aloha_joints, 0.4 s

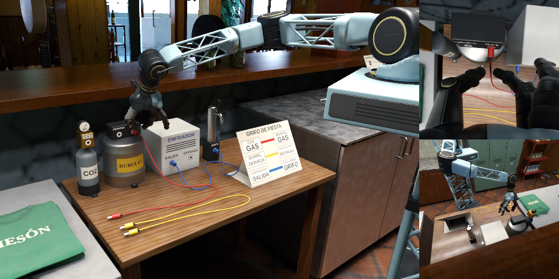R joints 30 91 75 90 62 -73 -5, 886 103 266, 41 -15 -90, -31 -95 2, 15, tips 0 -20 174, 30 101 173, 0 19 177, -30 101 173. Torso joints 774. Base. Camera -38 1040 716, 51 -78 -36, -83 -55 3
[0.530, 1.591, 1.315, 1.566, 1.086, -1.270, -0.084, 0.10, 0.000, -0.020, 0.174, 0.030, 0.101, 0.173, 0.000, 0.019, 0.177, -0.030, 0.101, 0.173, 0.774, 0.000, 0.000, 0.000]

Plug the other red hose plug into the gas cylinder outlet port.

[0.529, 1.567, 1.328, 1.684, 1.185, -1.270, -0.297, 0.13, 0.000, -0.022, 0.175, 0.030, 0.121, 0.160, 0.000, 0.020, 0.178, -0.030, 0.122, 0.159, 0.775, 0.000, 0.000, -0.001]
